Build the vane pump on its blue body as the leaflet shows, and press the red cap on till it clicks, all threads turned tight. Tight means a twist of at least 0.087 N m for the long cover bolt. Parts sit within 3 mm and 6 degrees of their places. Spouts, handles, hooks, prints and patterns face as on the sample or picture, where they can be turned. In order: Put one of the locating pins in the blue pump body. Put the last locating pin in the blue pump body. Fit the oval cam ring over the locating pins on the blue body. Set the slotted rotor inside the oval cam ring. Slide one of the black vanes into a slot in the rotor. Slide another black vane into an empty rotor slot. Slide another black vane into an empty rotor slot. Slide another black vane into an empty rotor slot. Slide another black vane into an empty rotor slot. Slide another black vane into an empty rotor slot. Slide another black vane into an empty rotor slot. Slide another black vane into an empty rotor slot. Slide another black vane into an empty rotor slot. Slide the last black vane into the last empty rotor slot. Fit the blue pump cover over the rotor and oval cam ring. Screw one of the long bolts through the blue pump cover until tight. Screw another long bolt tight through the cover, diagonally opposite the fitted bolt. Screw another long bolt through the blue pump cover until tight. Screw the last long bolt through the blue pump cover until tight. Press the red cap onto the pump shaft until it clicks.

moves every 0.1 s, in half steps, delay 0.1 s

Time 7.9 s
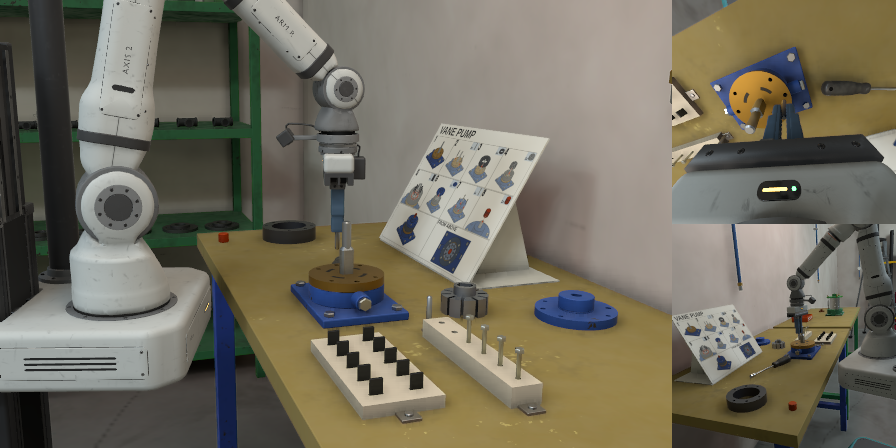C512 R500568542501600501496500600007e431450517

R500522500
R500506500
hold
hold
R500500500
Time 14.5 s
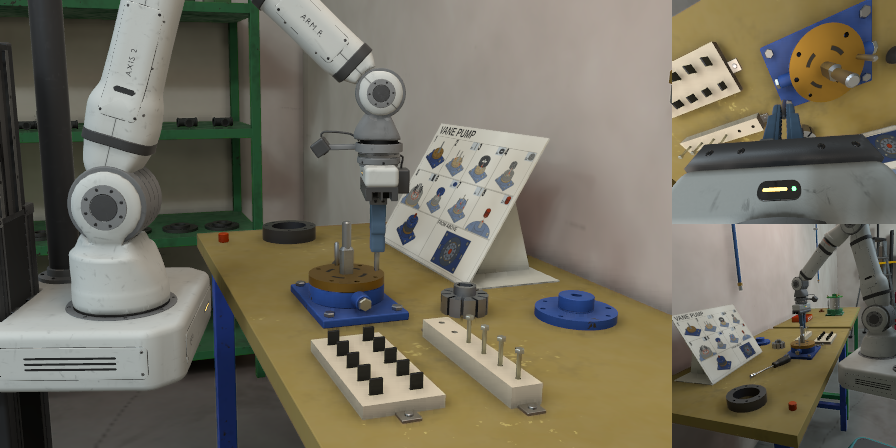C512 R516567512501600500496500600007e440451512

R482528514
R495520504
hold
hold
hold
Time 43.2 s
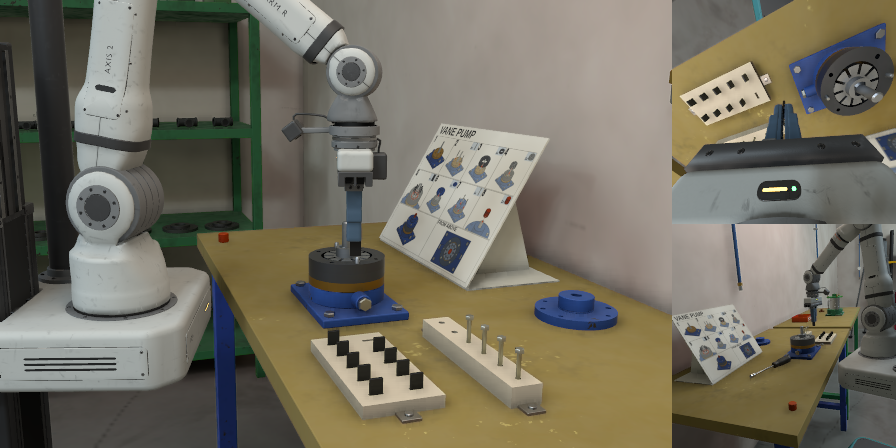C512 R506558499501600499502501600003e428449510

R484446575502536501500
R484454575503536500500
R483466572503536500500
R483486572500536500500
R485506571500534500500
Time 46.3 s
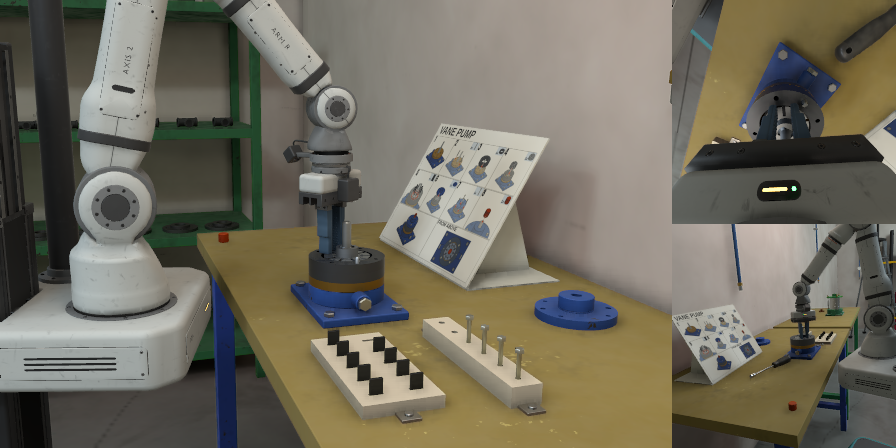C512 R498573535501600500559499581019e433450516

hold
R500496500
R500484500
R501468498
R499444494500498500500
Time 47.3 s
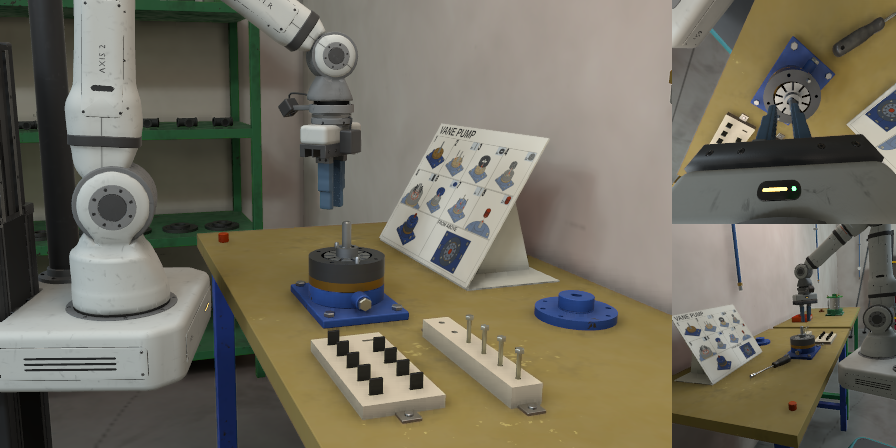C512 R498552527501600501549499587020e418448512

R501508421499464502500
R503524422498464499500
R501536421498464499500
R501544421497464500500
R501548421499464502500
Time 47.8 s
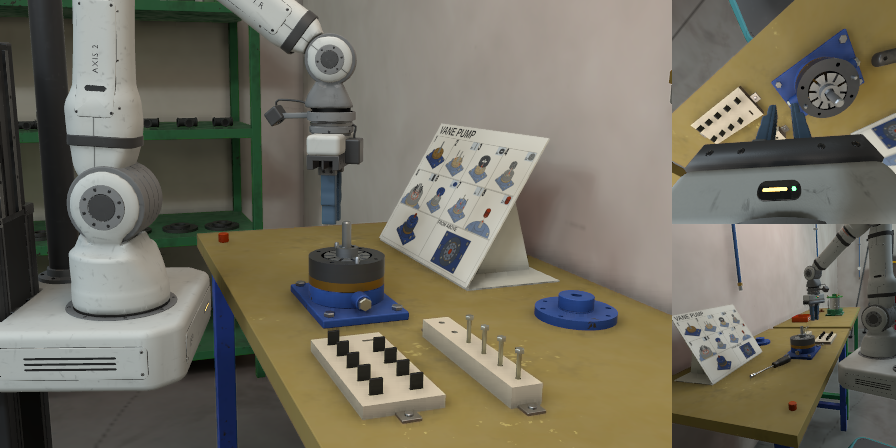C512 R498556506501600501517499599020e418448511

R503546422500464500500
R501546421498464499500
R500550423498464499500
R502556424497466500500
R501562428497468500500
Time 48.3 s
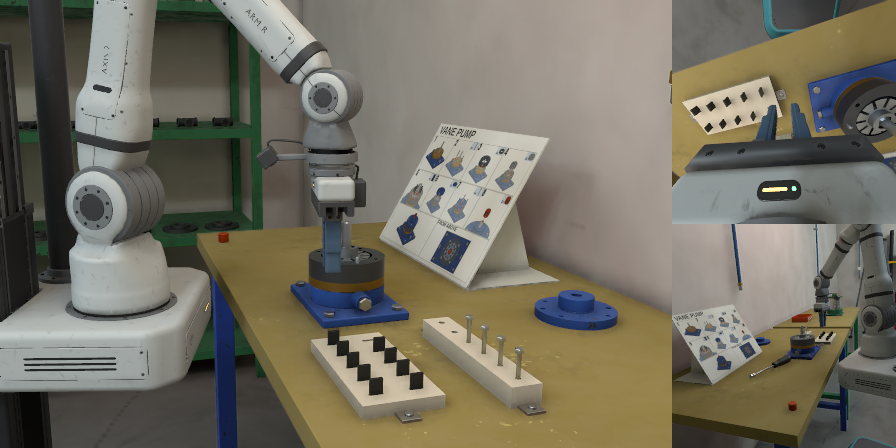C512 R499569485501600501484500599020e430449508

R501570448498476499500
R500574470498486499500
R501560486
R501540496500498500500
R498520499
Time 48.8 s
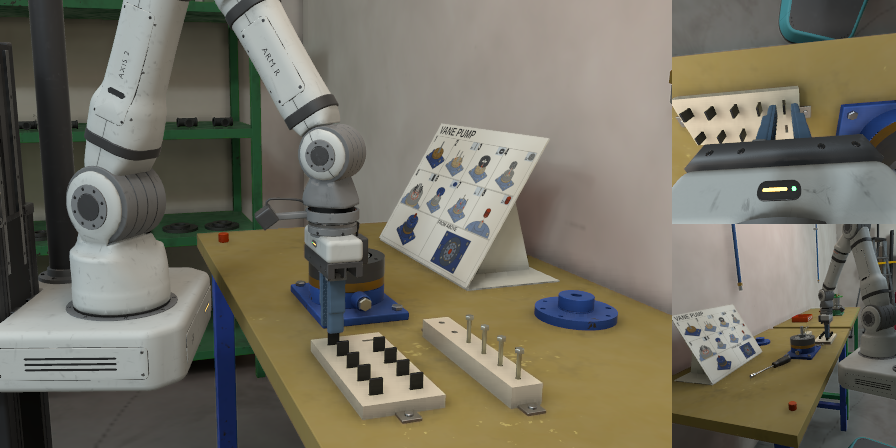C512 R499586475501600500469501595020e446453499

hold
hold
hold
R500500503500500500480
hold
R500498500
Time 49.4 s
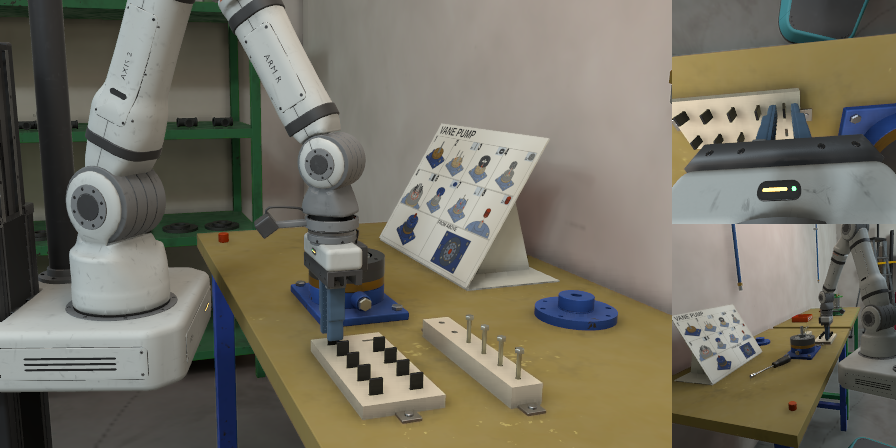C512 R499588475501600500469500595020e448454498

hold
hold
R500500500
hold
hold
R500484500
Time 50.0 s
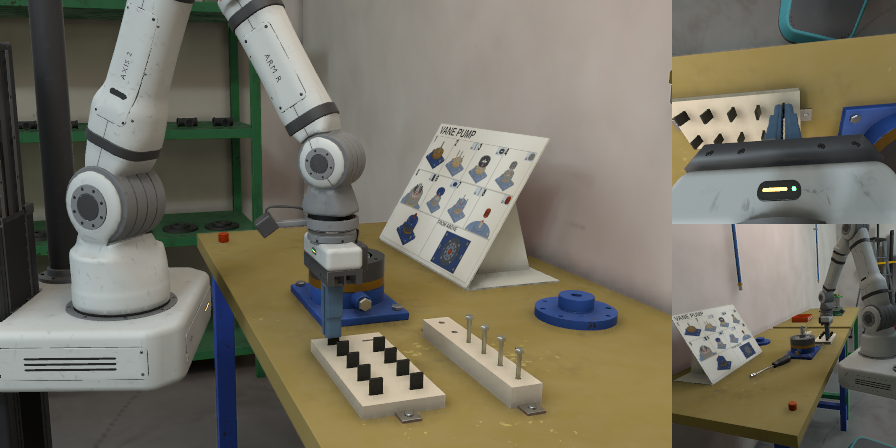C512 R499587475501600500469500595003e448454498

R500464503
R498442516500502500500
R499428534500506500500
R498434563500510500500
R496450589500514500500
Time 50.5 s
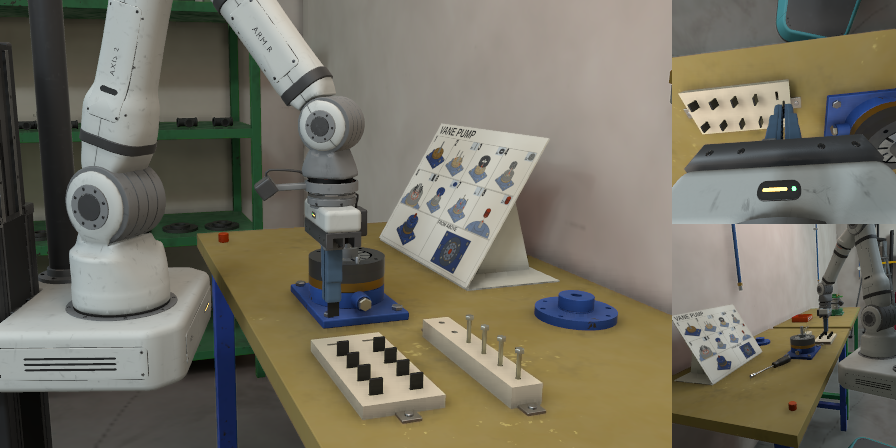C512 R499574480501600500472501596003e438451503

R495462601500516500500
R494466605502518501500
R494468605502518501500
R495468604503518500500
R495470604503518500500
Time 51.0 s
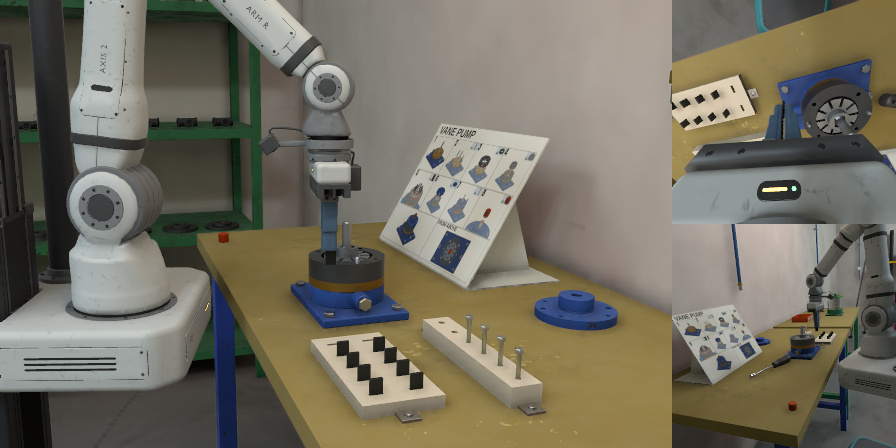C512 R497564508501600499487501599003e424449511

R496474599502516501500
R496498582502512501500
R497522560503510500500
R499536534
R499536514500502500500
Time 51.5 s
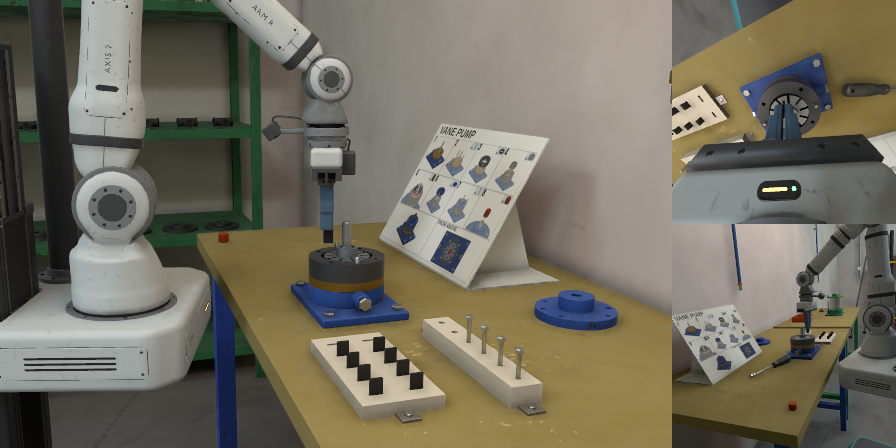C512 R496563529501600500499500600003e422448513

R499522504
hold
hold
hold
R500502500
R500504500
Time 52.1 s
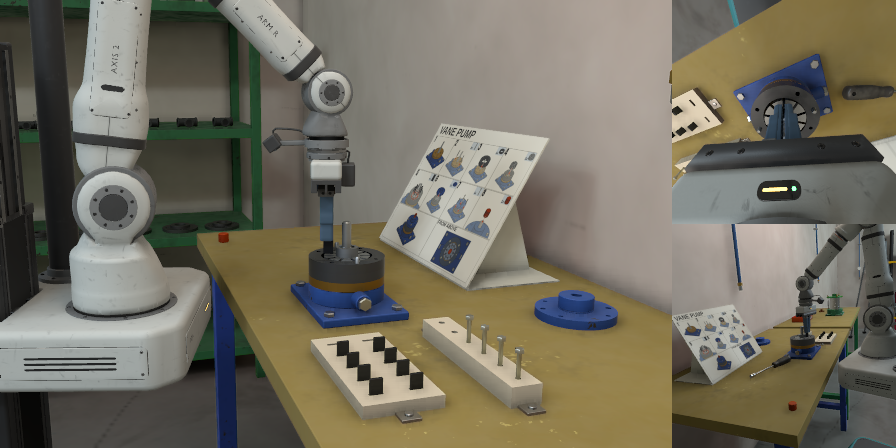C512 R496567530501600500499500600003e426449514

R501510498
R501518498
R500526500
R500526500
R500516500
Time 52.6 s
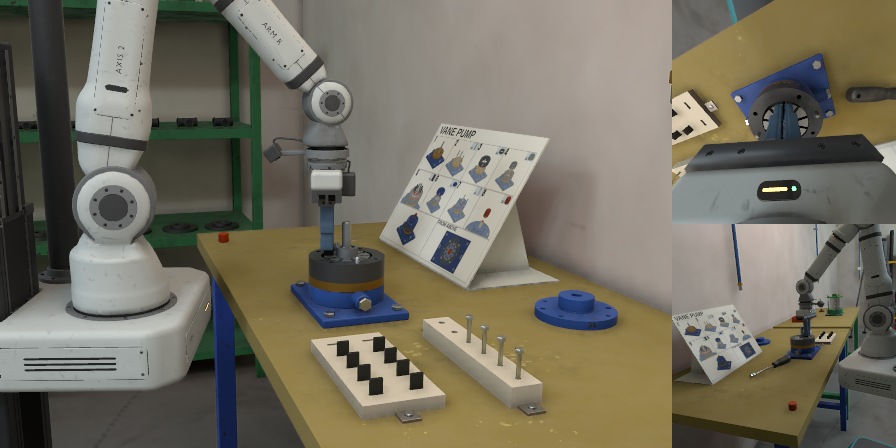C512 R496572530501600500499500600003e429449514

hold
hold
hold
R498500499500500500517
hold
R500498500
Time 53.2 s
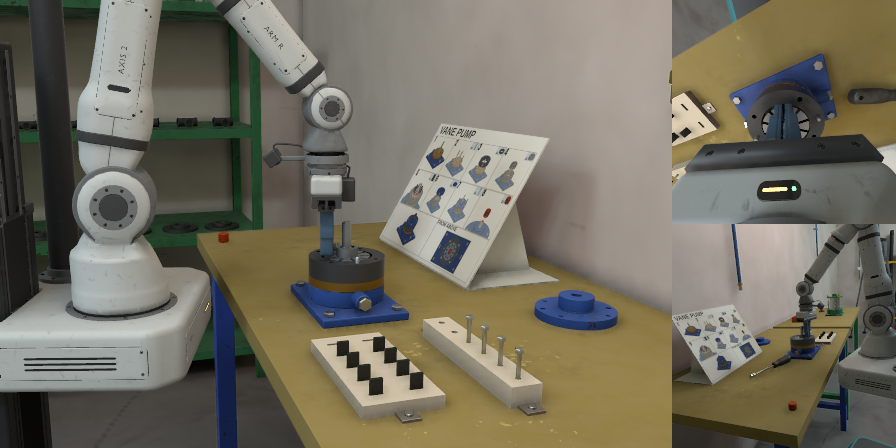C512 R496573530501600500499500600003e431449515

hold
hold
hold
R500492500
R500478500
R501456496
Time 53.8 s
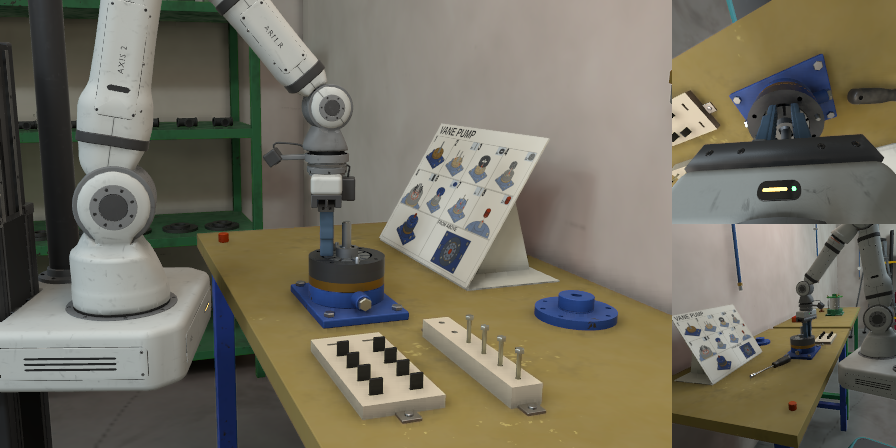C512 R496572530501600500499500600020e430449515

R503432490
R508424473500496500500
R513434455500492500500
R520460433500490500500
R526490415500488500500
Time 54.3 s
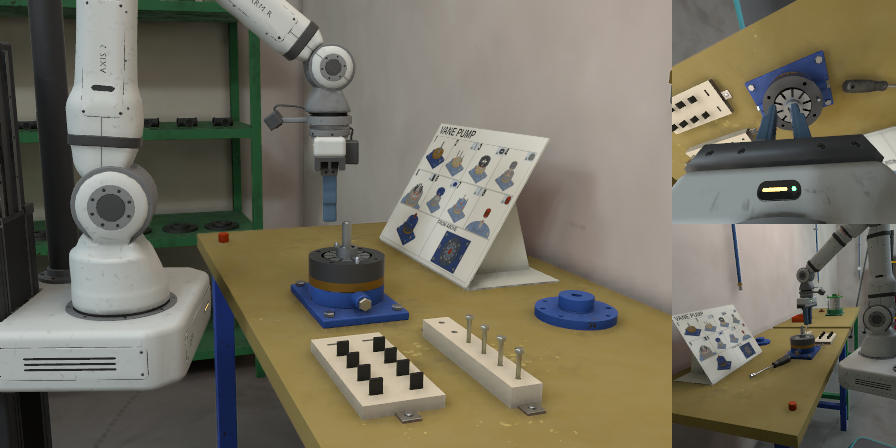C512 R498556524501600500496500600020e419448512

R526516408499486502500
R529532407499486502500
R528542409500486500500
R526546408498486499500
R526546408498486499500
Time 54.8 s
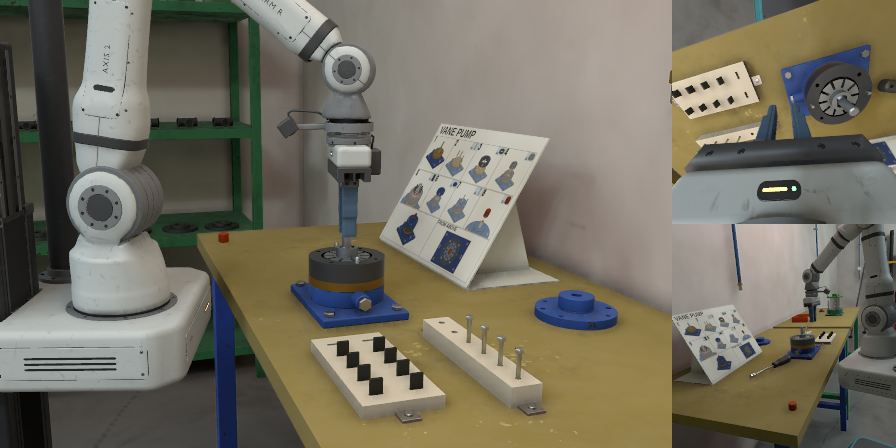C512 R504559503501600501486499599020e428449510

R526544408498486499500
R527548410497486500500
R524554414497488500500
R521564428498490499500
R515574454498492499500
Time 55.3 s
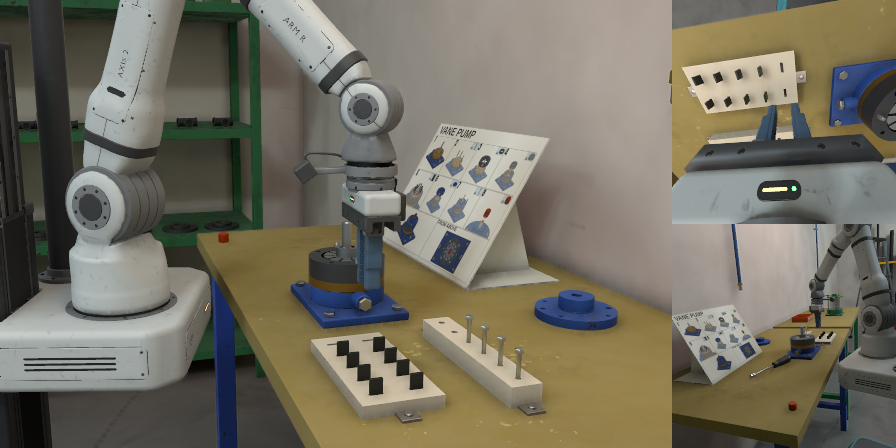C512 R512572476501600500472500596020e445453501

R508568476
R503550492
R498530499
R499512502500500500500
hold
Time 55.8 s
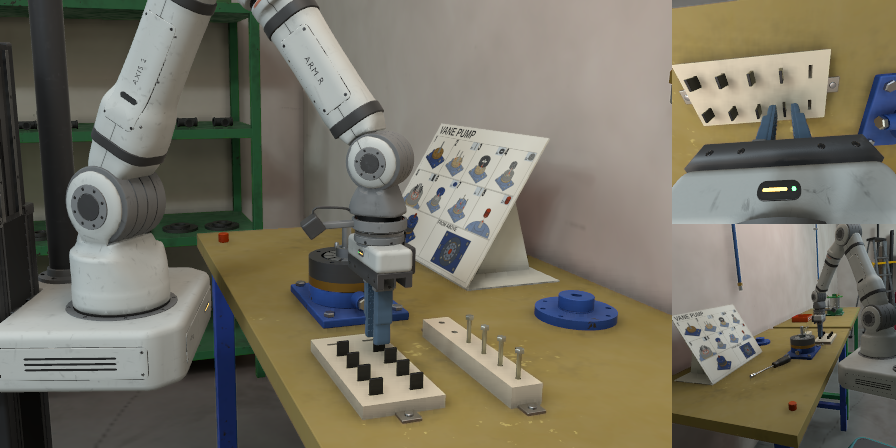C512 R514587469501600499469501595020e457458494

hold
R500500500
R500500500500500500480
hold
hold
hold
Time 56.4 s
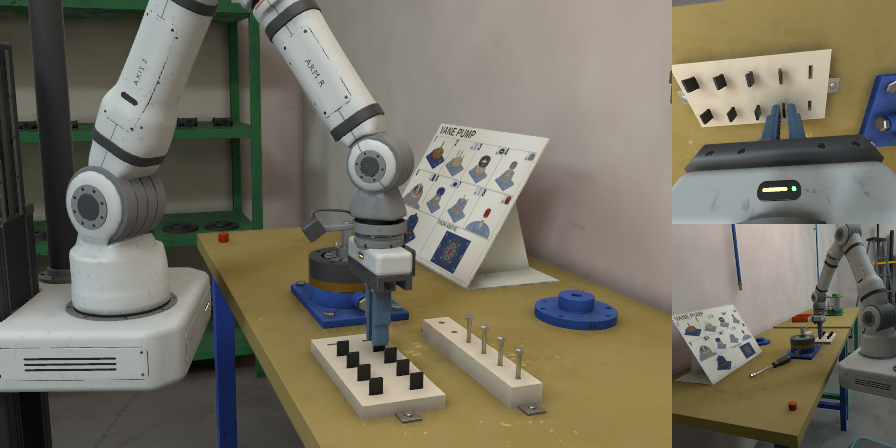C512 R514588470501600500469501595006e458459494

hold
hold
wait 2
R500482500
R499462502
R494440518500498500500
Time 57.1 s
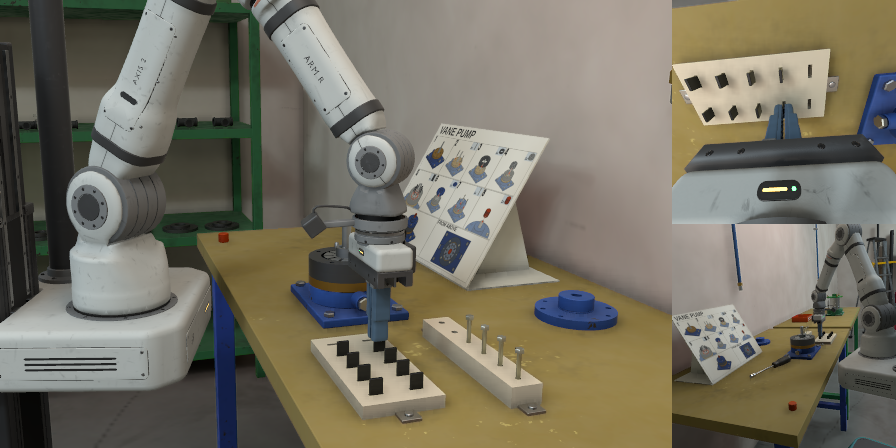C512 R514585470501600500469501595003e457458494

R490426537500494500500
R481434566500488500500
R473452590500486500500
R469462602502484501500
R470466605502482501500
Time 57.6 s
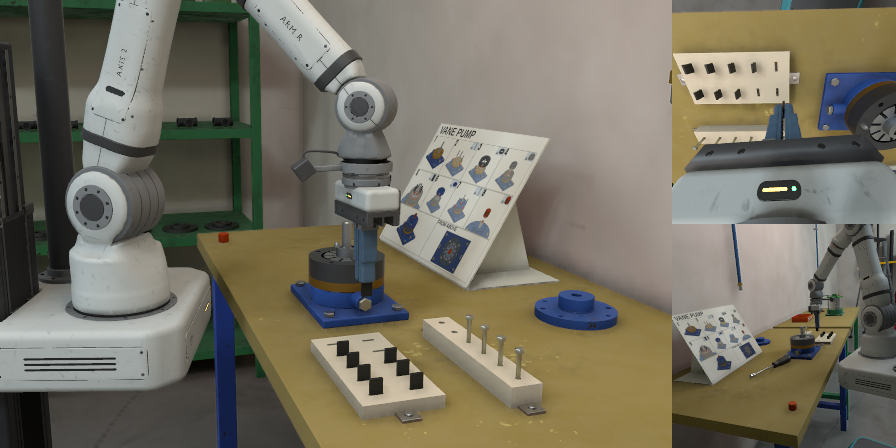C512 R509569486501600499461501592003e441452504

R470468605502482501500
R470468605502484501500
R469468602502484501500
R472474599503484500500
R475498584503486500500
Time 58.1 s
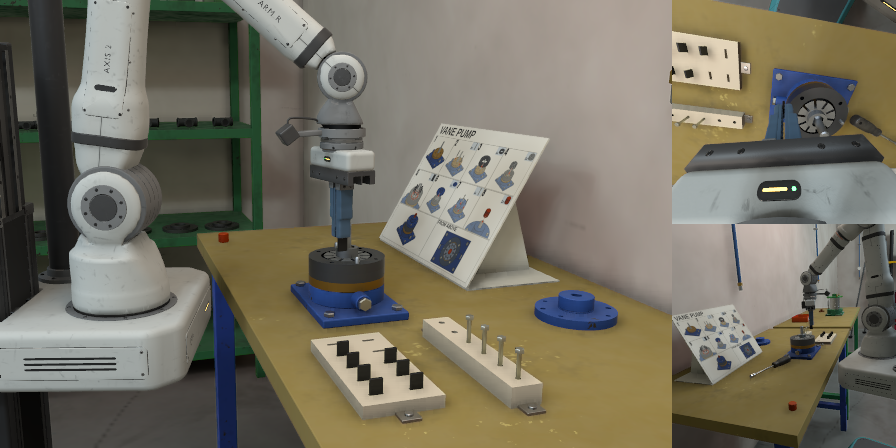C512 R501561513501600499447501585003e426449511

R482522564502490501500
R491534536500494500500
R496534515
R498522503
hold
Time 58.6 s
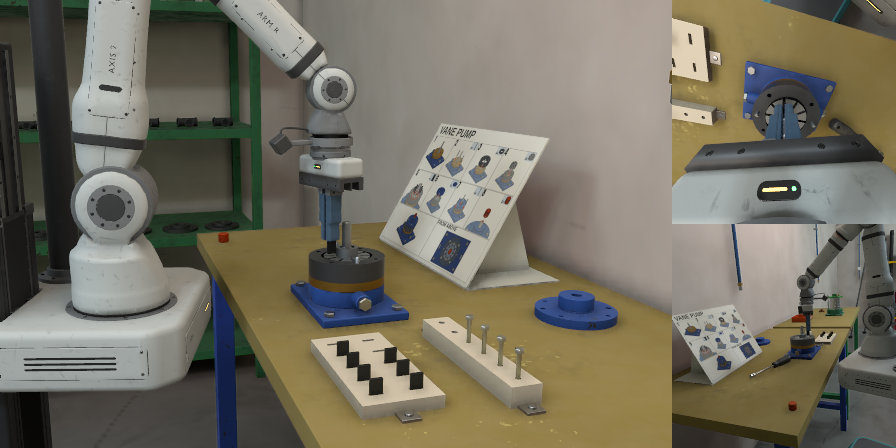C512 R498567525501600500441501581003e426449513

hold
hold
R502502501
R502504501
R500506500
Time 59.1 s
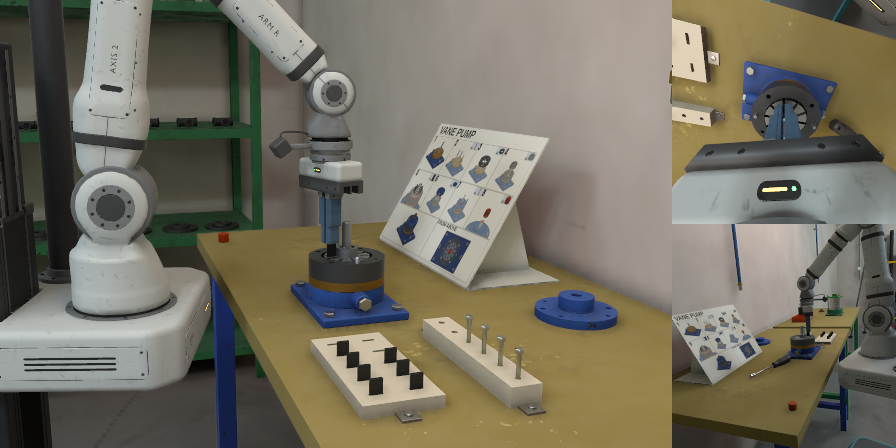C512 R498567525501600500441501581003e427449513

R498510499
R500516500
R500520500
R500520500
R500516500
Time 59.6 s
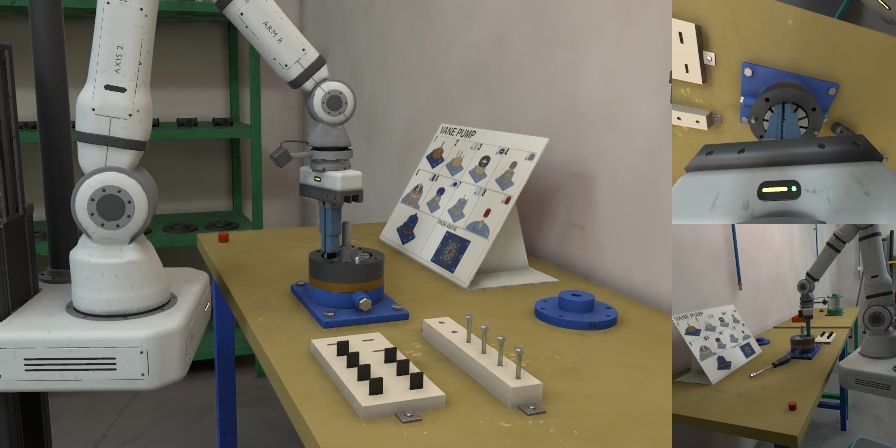C512 R498571525501600500441501581003e429449514

R500510500
hold
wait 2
R500500500500500500517
hold
hold
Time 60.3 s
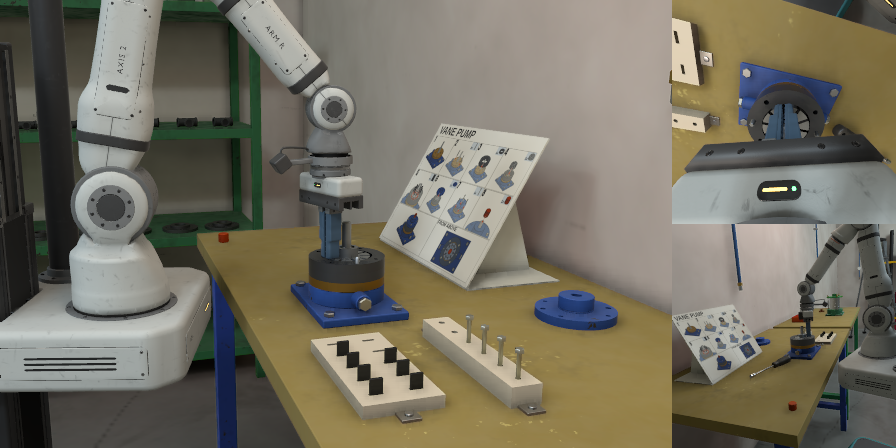C512 R498573525501600500441501581003e431449514

hold
hold
hold
R500490500
R501476498
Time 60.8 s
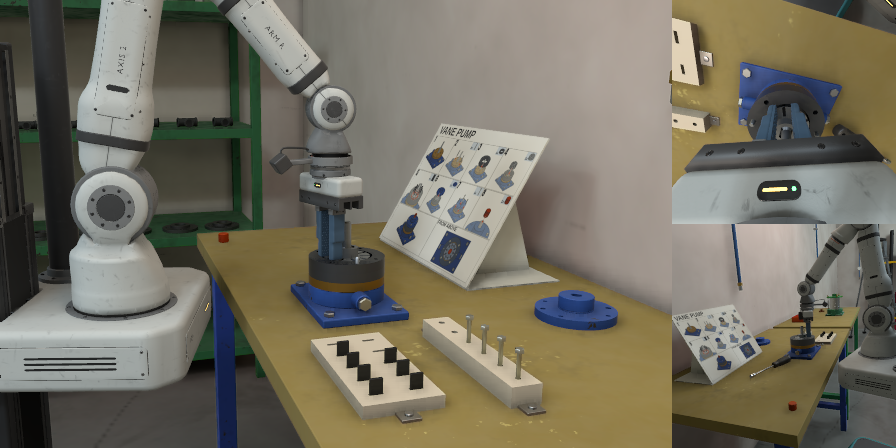C512 R498573525501600500441501581020e431449514

R500462490
R501454476500504500500
R505462454500508500500
R505486429500510500500
R506508412499512502500
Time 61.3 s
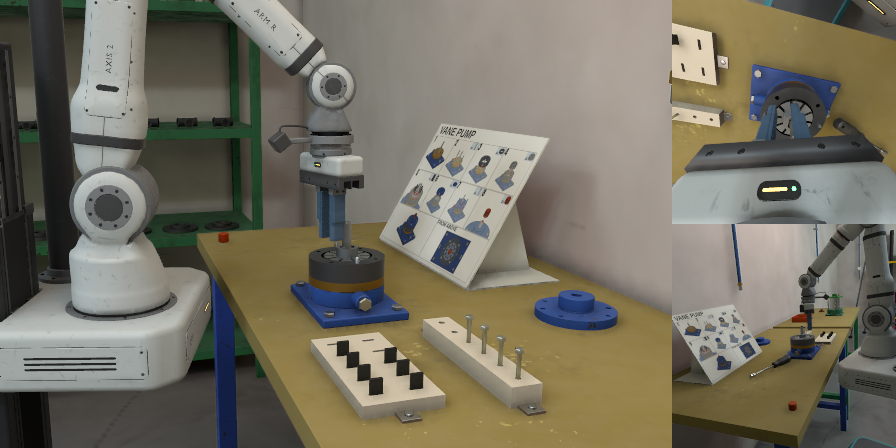C512 R498565522501600500443501582020e424449512

R507520403499514502500
R507524400500516500500
R508524399500516500500
R508522399498516499500
R509522397498516499500
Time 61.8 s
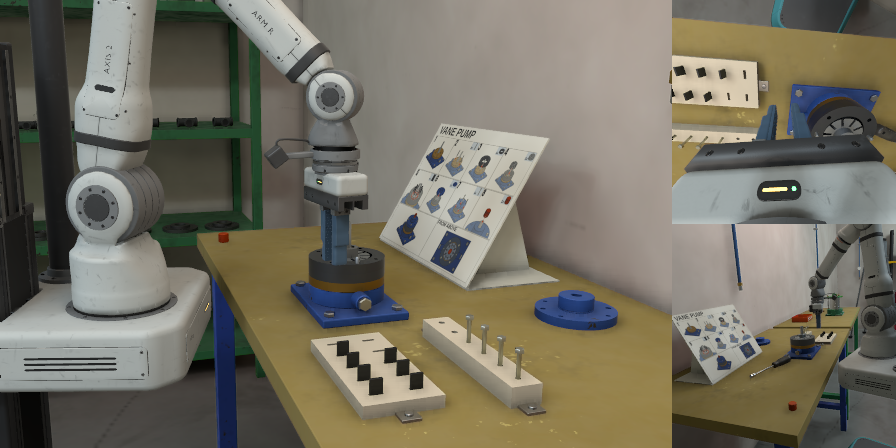C512 R500568494501600501455500589020e430449509

R507528400497514500500
R506534405497514500500
R506546422497512500500
R504562448500508500500
R503564472500504500500
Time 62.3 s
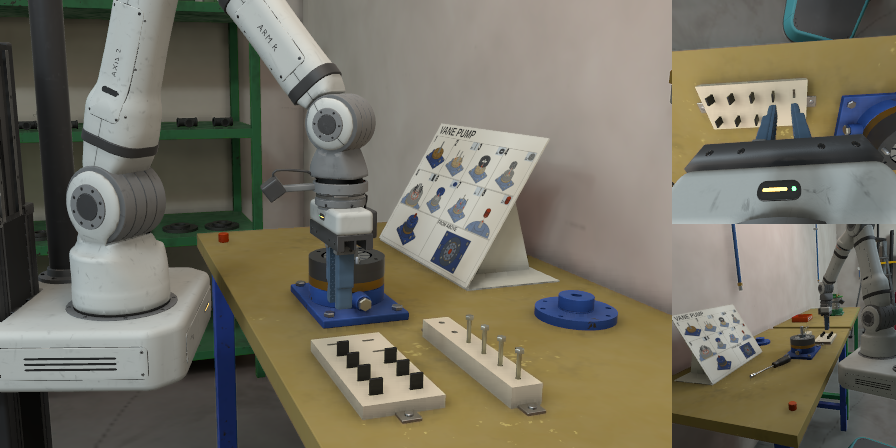C512 R502577469501600500467500594020e442452499

R500548490
R498528499
hold
hold
hold
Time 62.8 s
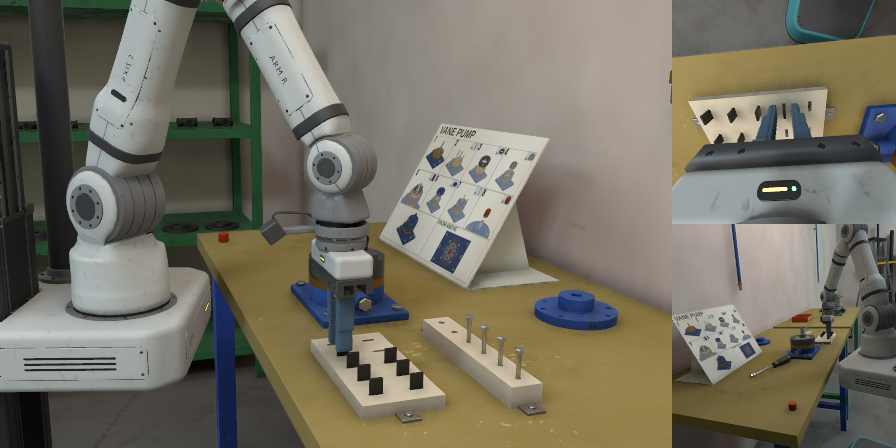C512 R502588465501600500469500595020e451456493

R500500500500500500480
hold
hold
hold
hold
hold
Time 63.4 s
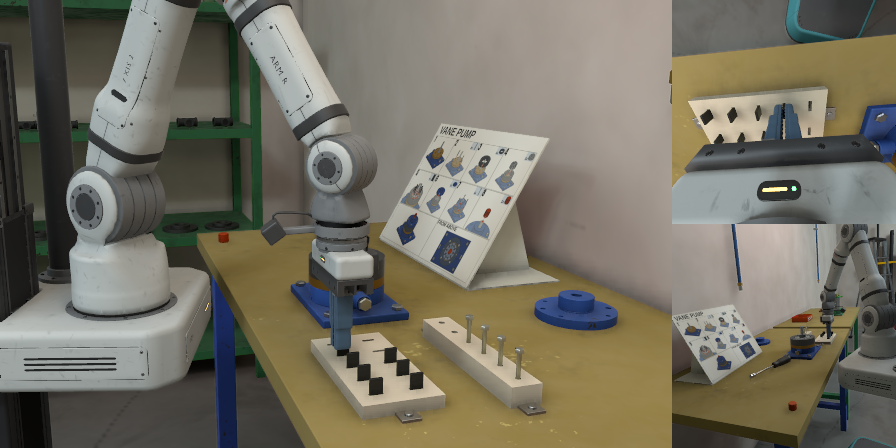C512 R502588465501600500469500595003e451456493

hold
hold
R500484500
R500466503
R500446513500494500500
R500434527500486500500
